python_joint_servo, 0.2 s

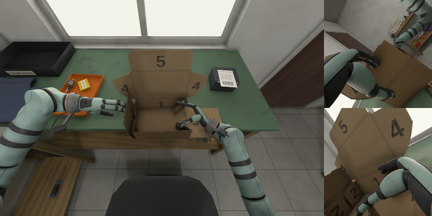R joints 3 16 -8 120 100 -48 27, 420 -70 841, -3 100 -9, 99 4 14, 81, tips 15 -12 101, 18 89 104, 3 90 105. L joints 18 52 -1 121 135 -74 -42, 404 168 883, 15 -58 -80, 1 81 -59, 62, tips 13 -3 105, 18 -75 105, 4 -80 105. Torso joints 164. Base. Head 0 45. Camera 188 1 1262, 52 0 -85, 0 -100 0
right.servo_j([0.050, 0.286, -0.135, 2.090, 1.742, -0.840, 0.468])
right.gripper.move(0.081)
right.move_thumb(0.015, -0.012, 0.101)
right.move_index(0.018, 0.089, 0.104)
right.move_middle(0.003, 0.090, 0.105)
left.servo_j([0.307, 0.909, -0.025, 2.115, 2.356, -1.294, -0.733])
left.gripper.move(0.062)
left.move_thumb(0.013, -0.003, 0.105)
left.move_index(0.018, -0.075, 0.105)
left.move_middle(0.004, -0.080, 0.105)
torso.move(0.164)
base.move(0.000, 0.000, 0.000)
head.move(0.000, 0.788)

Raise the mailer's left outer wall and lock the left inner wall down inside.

right.servo_j([0.050, 0.284, -0.135, 2.083, 1.747, -0.842, 0.462])
right.move_thumb(0.009, -0.013, 0.100)
right.move_index(0.018, 0.089, 0.105)
right.move_middle(-0.001, 0.089, 0.105)
left.servo_j([0.329, 0.902, -0.041, 2.116, 2.337, -1.287, -0.729])
left.move_thumb(0.013, -0.003, 0.104)
left.move_middle(0.004, -0.078, 0.106)
